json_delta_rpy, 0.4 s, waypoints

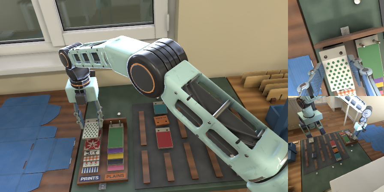R 647 260 97, 0 1 -100, -34 -94 -1, 55. Camera -15 299 703, 73 -28 -62, -40 -91 -5

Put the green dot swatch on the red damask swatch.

{"arm": {"position": {"x": -2.6, "y": -1.0, "z": -2.0}, "rotation": {"roll": -0.1, "pitch": -0.1, "yaw": -0.3}, "grip": 0.33}}
